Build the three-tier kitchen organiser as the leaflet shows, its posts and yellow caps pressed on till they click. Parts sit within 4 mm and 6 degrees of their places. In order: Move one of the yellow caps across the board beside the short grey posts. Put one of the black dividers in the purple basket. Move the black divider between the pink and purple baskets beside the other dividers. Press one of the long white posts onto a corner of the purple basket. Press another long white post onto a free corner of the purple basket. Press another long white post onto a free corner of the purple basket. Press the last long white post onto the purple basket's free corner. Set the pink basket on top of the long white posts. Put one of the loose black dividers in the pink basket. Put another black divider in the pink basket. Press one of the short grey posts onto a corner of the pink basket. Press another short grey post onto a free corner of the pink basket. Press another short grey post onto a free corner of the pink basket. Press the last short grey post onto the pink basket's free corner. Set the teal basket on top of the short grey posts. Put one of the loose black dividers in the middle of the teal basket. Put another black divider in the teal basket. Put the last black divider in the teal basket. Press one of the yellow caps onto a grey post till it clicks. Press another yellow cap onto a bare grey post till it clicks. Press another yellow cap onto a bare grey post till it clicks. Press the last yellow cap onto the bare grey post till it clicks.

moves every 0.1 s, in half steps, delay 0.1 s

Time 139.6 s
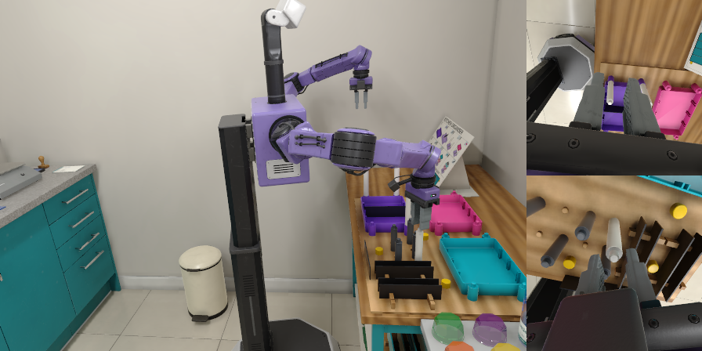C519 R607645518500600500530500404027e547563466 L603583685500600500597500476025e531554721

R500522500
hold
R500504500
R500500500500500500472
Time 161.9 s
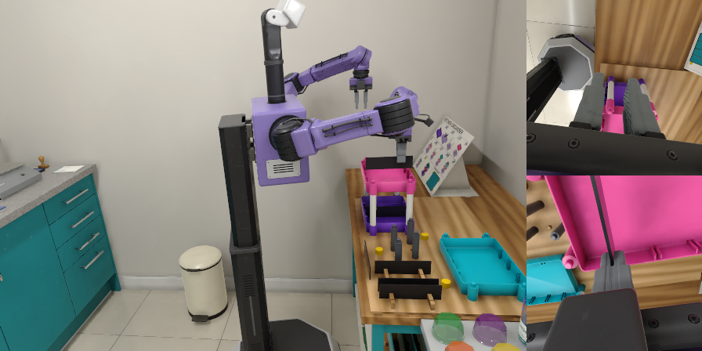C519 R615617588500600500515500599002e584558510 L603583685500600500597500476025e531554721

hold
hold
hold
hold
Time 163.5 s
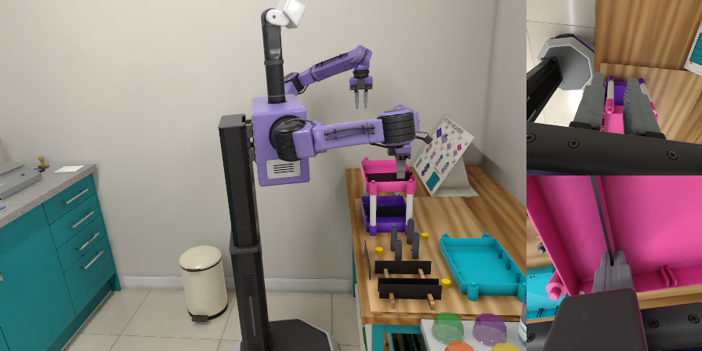C519 R614630587500600500514500599002e585563510 L603583685500600500597500476025e531554721

R500500500500502500516
hold
hold
hold
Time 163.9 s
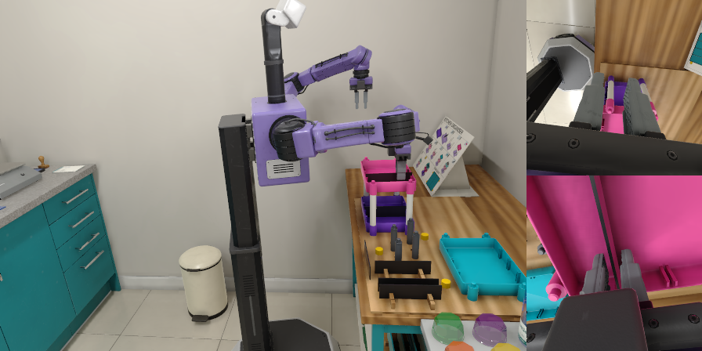C519 R614630587500600500515500599018e585563510 L603583685500600500597500476025e531554721

R500496500e499502497
R500474500e497492496
R499446497500500500506e496478495
R497412480e487458482
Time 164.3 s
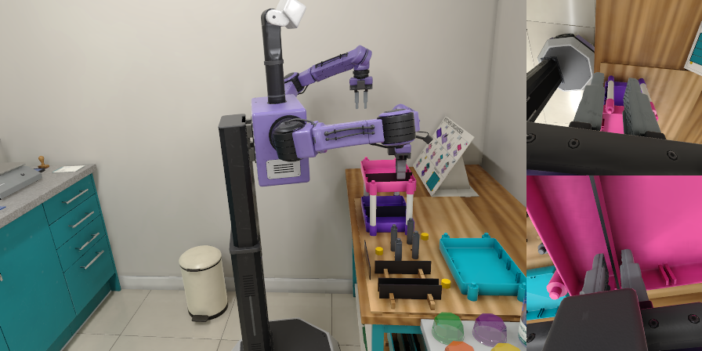C519 R614629587500600500515500599018e585563509 L603583685500600500597500476025e531554721

R492396459e477448463
R487420423e465462431
R482462390e454488405
R478508368e445514388
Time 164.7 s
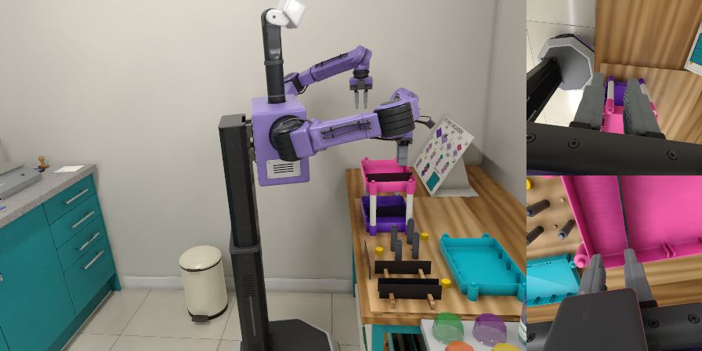C519 R613614578500600500515500599024e580556500 L602583686500600500597500476025e531554721

R478536361e437532386
R477550358
R478554361
R477554362
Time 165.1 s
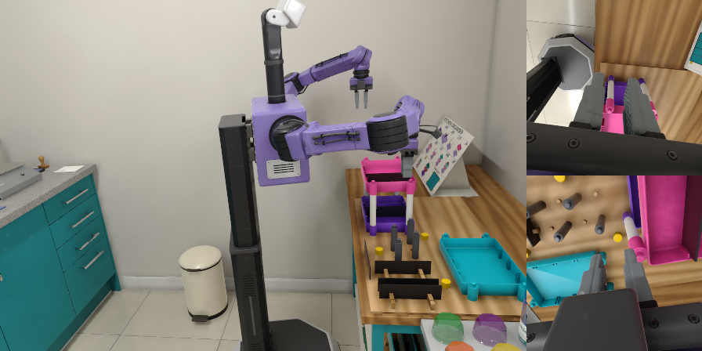C519 R610620555500600500515500599024e568561482 L603583685500600500597500476025e531554721

R477554362
R475556361
R475556361
R477562367
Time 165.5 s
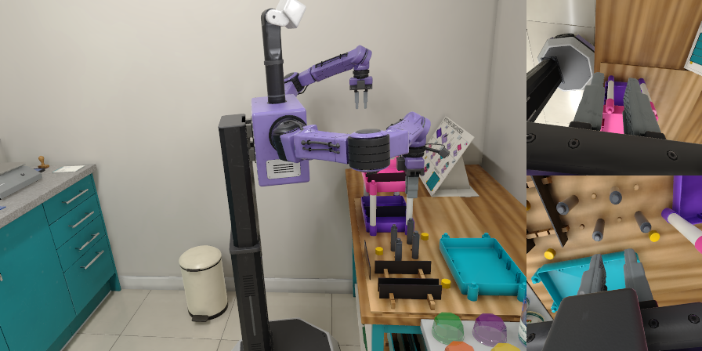C519 R606629533500600500515500599024e552567468 L603583685500600500597500476025e531554721

R478572372
R481588388
R484604403
R488618430
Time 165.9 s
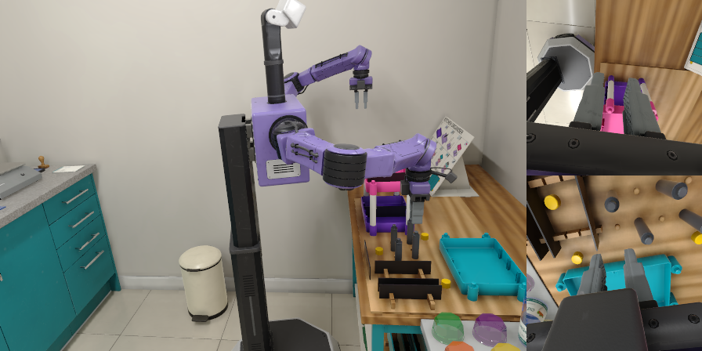C519 R603642513500600500515500599024e538572461 L602583685500600500597500476025e531554721

R492622452
R496606473e505524503
R498580487
R499546497500502500500
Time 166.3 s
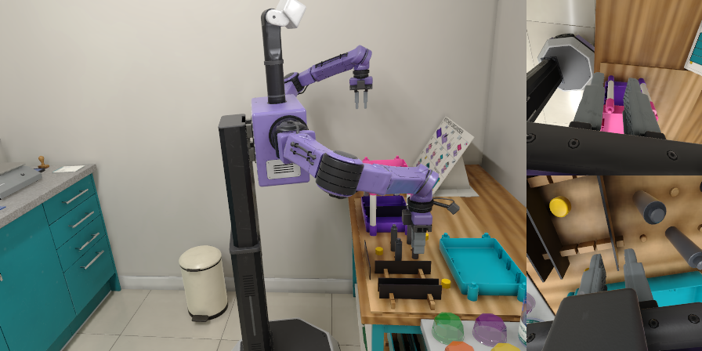C519 R602659507499600500515500599024e537574461 L603583685500600500597500476025e531554721

hold
hold
hold
R500500500
hold
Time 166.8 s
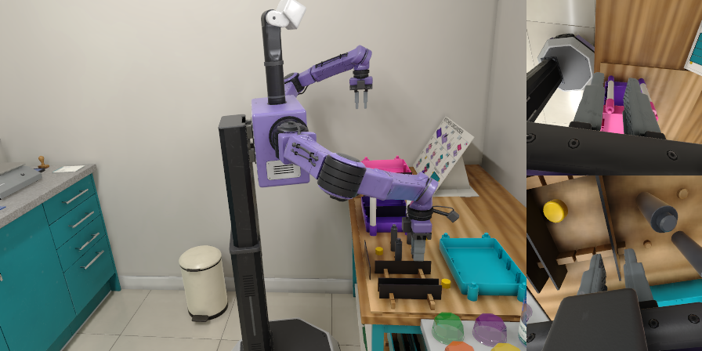C519 R602663507499600500516500599024e539576462 L603583685500600500597500476025e532555721

R500510500
R499528502501498498500
R499544502
R500550500
R501542498
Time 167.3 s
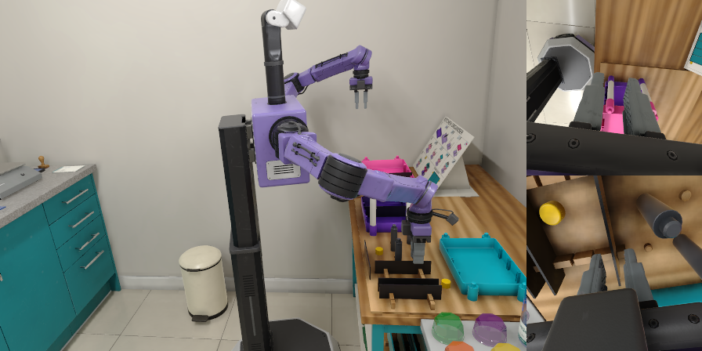C519 R602667507500600500515500599024e540577462 L603583685500600500597500476025e532555721

hold
R500510500
R500502500498500499500
R500500500498500499476
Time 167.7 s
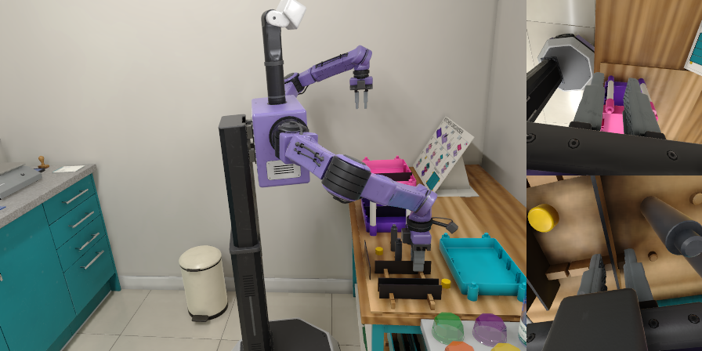C519 R602672507500600500515500599024e541578463 L603583685500600500597500476025e532555721

hold
hold
hold
hold
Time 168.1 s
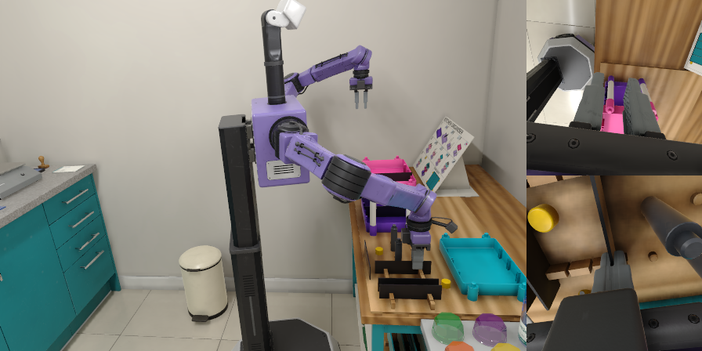C519 R602672507500600500515500599002e542578463 L603583685500600500597500476025e532555721

hold
R499474502
R499446502
R500406500
R498382499
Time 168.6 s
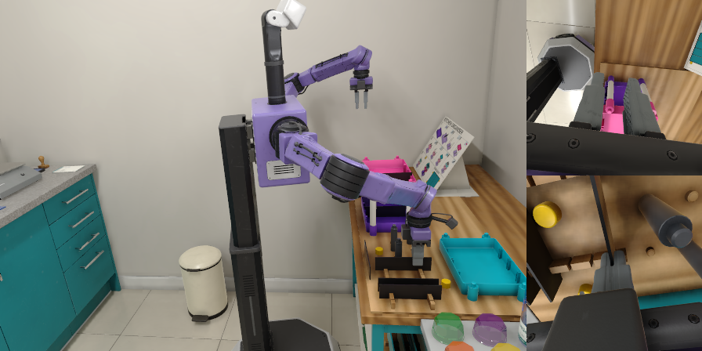C519 R602665507501600500515500599002e539576462 L603583685500600500597500476025e532555721

R500364500
R498358504
R501356512
R502358522
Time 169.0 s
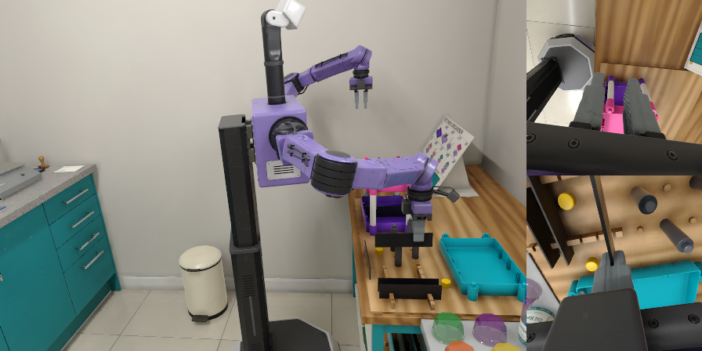C519 R602642507501600500515500599002e533573460 L603583685500600500597500476025e532555721

R506366544
R512378566e549474515 Le502500501
R515400594
R518424614
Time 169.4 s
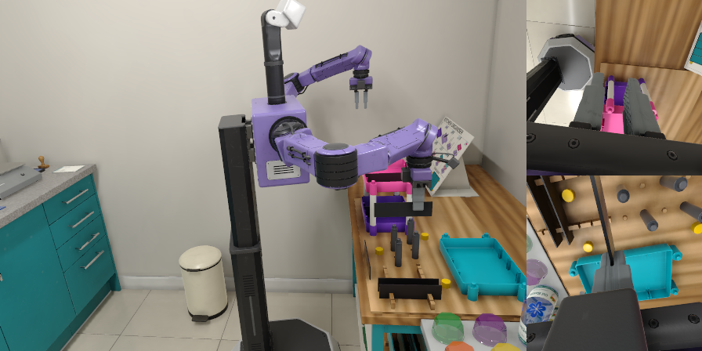C519 R603622516501600499515501599002e539569462 L602583685500600500597500476025e532555721

R520450631
R521468637502500501500
R521482641e605470571
R521488641e602476580
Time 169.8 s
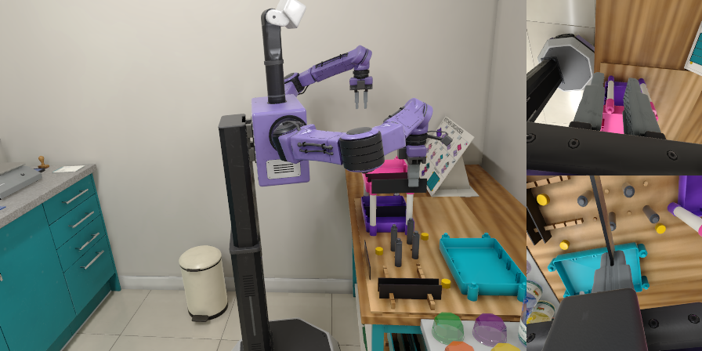C519 R607615538500600499515501599002e556562471 L603583685500600500597500476025e532555721

R520492643e597476589
R522492644e593480601
R522494644
R522494644
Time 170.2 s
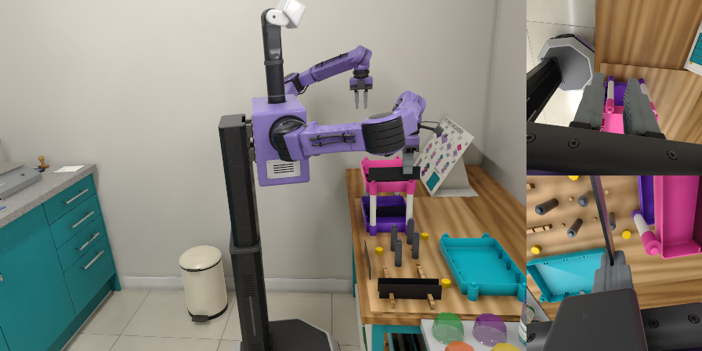C519 R610613561500600499515501599002e572559486 L603583685500600500597500476025e532555721

R522494644
R522492644e559486625
R522492644e550492630
R522492644e540500631
